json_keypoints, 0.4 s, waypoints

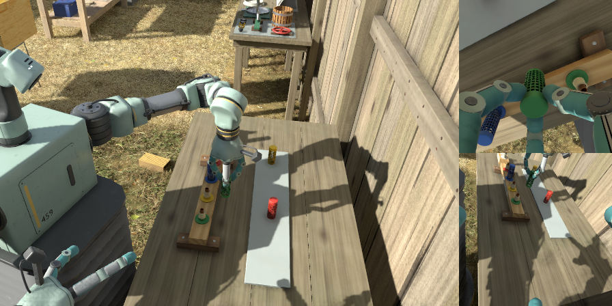R 363 -162 280, 15 92 -35, 97 -20 -12, 142, tips 0 -82 147, 71 41 147, -71 41 147. L 406 310 163, 1 0 -100, 36 -93 0, 20, tips 0 17 145, 16 -9 146, -16 -10 145. Base. Camera 711 -477 877, -29 75 -59, 92 38 4
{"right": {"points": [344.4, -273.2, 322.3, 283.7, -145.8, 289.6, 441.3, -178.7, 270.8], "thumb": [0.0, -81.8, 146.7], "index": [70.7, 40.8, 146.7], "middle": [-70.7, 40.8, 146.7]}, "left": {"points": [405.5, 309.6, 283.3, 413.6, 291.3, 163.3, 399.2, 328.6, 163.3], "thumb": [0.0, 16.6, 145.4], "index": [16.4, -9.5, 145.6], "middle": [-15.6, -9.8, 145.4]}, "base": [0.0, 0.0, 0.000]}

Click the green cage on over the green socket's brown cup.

{"right": {"points": [344.4, -274.0, 322.1, 283.8, -146.6, 289.5, 441.4, -179.5, 270.7]}, "left": {"points": [364.6, 239.9, 283.0, 369.4, 228.0, 163.1, 360.4, 251.2, 163.0], "thumb": [0.0, -7.4, 131.4], "index": [-14.0, 8.2, 122.9], "middle": [14.4, 8.3, 123.3]}}
